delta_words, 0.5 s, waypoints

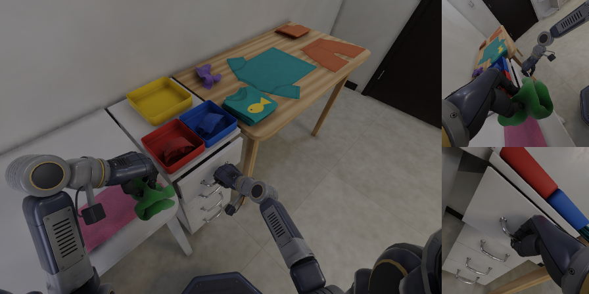R -6 726 398, -25 93 27, -63 -37 68, 0, tips 15 46 122, 18 55 125, 4 49 124, -12 57 121, -29 63 109. L -182 483 252, 8 99 7, -73 11 -67, 12, tips 15 -22 125, 21 -49 125, 6 -49 127, -12 -46 121, -28 -49 109. Base. Head -6 52. Camera 1370, 0 78 62, 100 0 0

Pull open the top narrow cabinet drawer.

R right 35 up 2 near 37 tipaway 0 open 1t505526485i502481492m501492496r501497499l501497499 L up 1 near 1 tipaway 0 close 12t504460485i498521490m499512494r500503499l500500500 B500500500
